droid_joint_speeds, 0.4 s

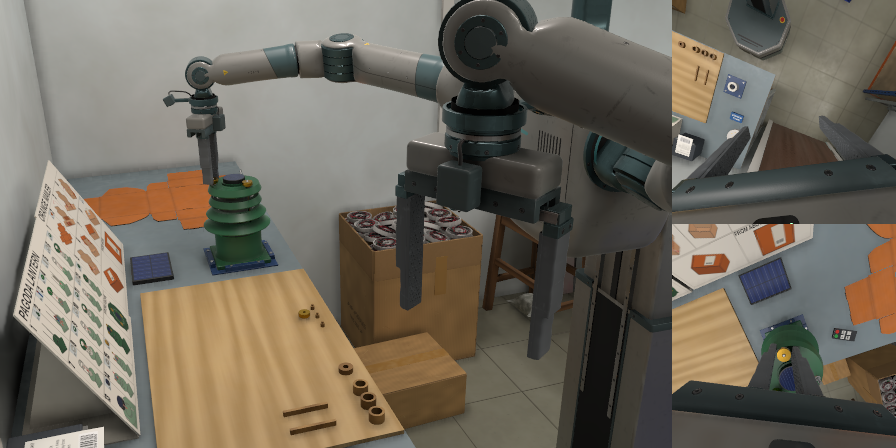R joints 102 63 -111 57 -80 85 20, 621 -683 230, 0 0 -100, -45 -89 0, 28. L joints 126 72 -100 106 -72 110 -111, 478 477 438, 0 0 -100, -54 84 0, 128. Torso joints 765. Base. Camera 748 1001 770, -24 -90 -38, -96 27 -2

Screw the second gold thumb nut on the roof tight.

[-0.05, 0.02, 0.11, 0.05, -0.07, 0.03, -1.83, 0.78, 0.00, 0.00, 0.00, 0.00, 0.00, 0.00, 0.00, 0.00, 0.000, 0.000, 0.000, 0.000]
